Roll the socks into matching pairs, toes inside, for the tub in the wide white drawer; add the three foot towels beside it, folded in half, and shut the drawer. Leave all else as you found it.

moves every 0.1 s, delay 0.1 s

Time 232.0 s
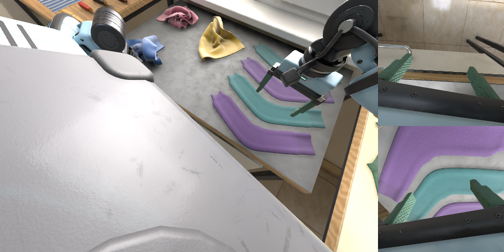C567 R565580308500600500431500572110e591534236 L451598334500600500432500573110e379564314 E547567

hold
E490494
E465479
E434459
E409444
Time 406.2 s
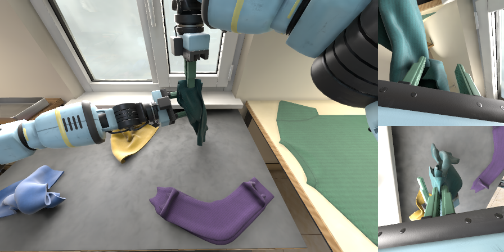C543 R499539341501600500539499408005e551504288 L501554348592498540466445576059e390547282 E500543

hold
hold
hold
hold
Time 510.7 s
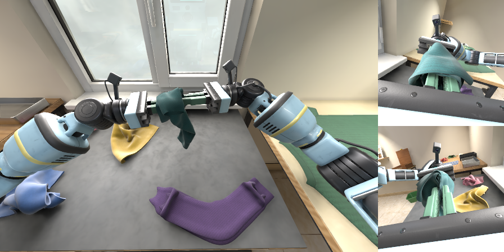C543 R492546332402500481481500598008e594566285 L489545329598495519519500402010e381569268 E500543

L495500503
L494500503
L494500503
R500500500500500500500 L501500500500500500500
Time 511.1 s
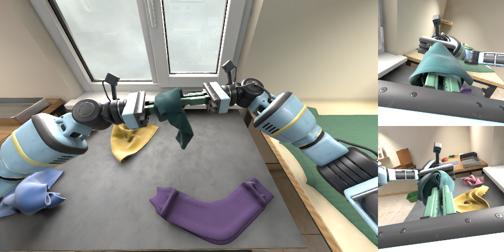C543 R491546331402500481481500598008e593566285 L488545328598494519519500402010e380569267 E500543

hold
hold
hold
hold
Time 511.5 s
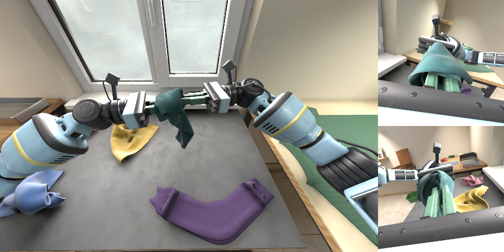C543 R491546332402500481481500598007e594566285 L488545328598494519519500402011e381569267 E500543

hold
hold
hold
hold
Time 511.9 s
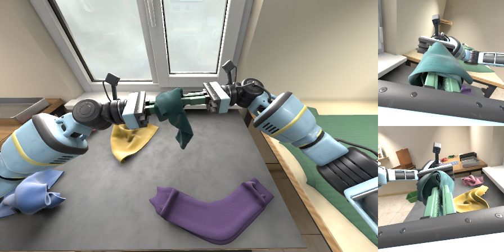C543 R491546332402500481481500598007e594566285 L488545328598495519519500402011e380569267 E500543

hold
hold
hold
hold
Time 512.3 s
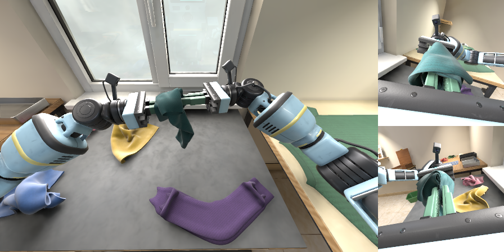C543 R491546332402500481481500598007e594566285 L488545328598495519519500402011e380569267 E500543

hold
L499500501
L498500501
L497500500
L496500500
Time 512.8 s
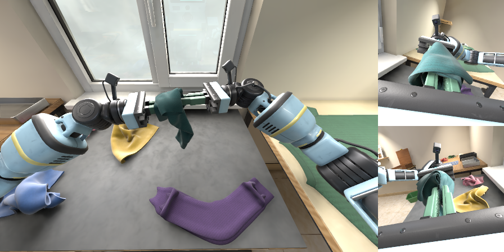C543 R491546332402500481481500598007e594566285 L488545328598494519519500402011e380569267 E500543

L496500500
L495500500
L495500500
L495500500
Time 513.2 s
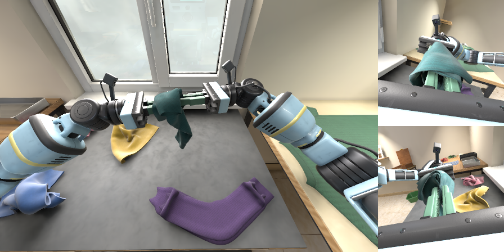C543 R491546332402500481481500598007e593566285 L487545328598494519519500402011e380569266 E500543

L496500500
L497501500
L497501499
L496500499
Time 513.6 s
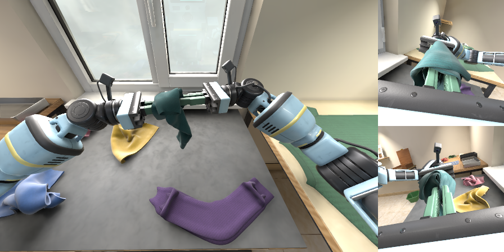C543 R491546331402500481481500598007e593566285 L485545328598495519519500402011e379569265 E500543

L496499499
L497500500
L497500500
hold
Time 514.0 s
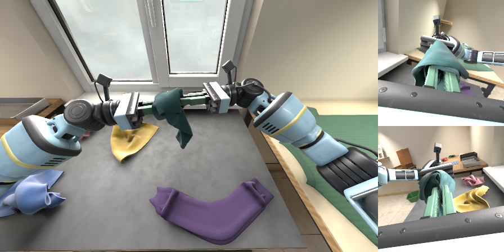C543 R491546331402500481481500598007e593566285 L484545327598495519519500402011e378570264 E500543

hold
hold
hold
hold
hold
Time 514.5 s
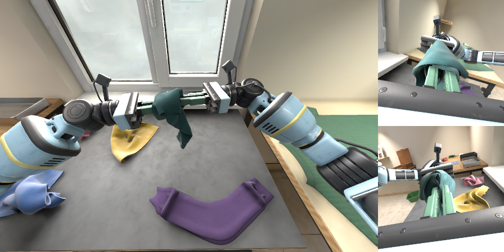C543 R491546331402500481481500598007e593566285 L483545327598495519519500402011e378569264 E500543

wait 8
L500500500500500500505
hold
hold
hold
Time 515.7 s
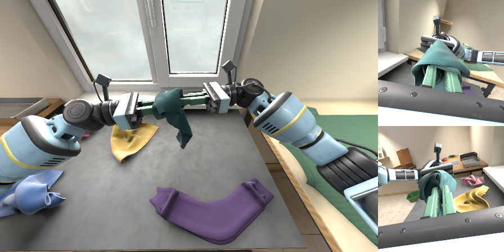C543 R491546331402500481481500598007e593566285 L483545327598495519519500402016e378569264 E500543

L500500500500500500506
hold
L500500500500500500505
hold
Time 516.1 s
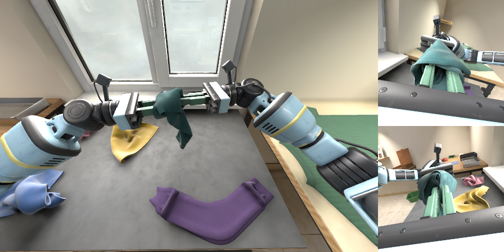C543 R491546331402500481481500598007e593566285 L483545327598495519519500402022e378570264 E500543

L499500500500500500504
hold
hold
L500500500
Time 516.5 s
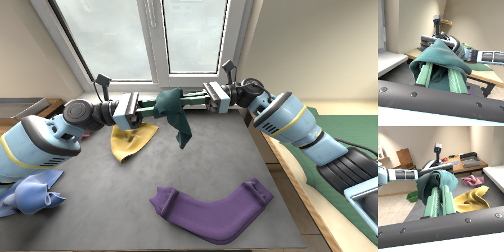C543 R491546331402500481481500598007e593566285 L483545327598495519519500402030e378570264 E500543

hold
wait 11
L500500500500500500490
hold
hold
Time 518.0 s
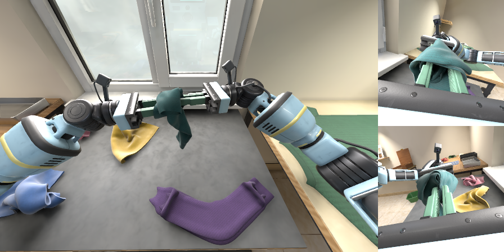C543 R491546331402500481481500598007e593566285 L483545327598495519519500402025e378570264 E500543

hold
hold
hold
hold
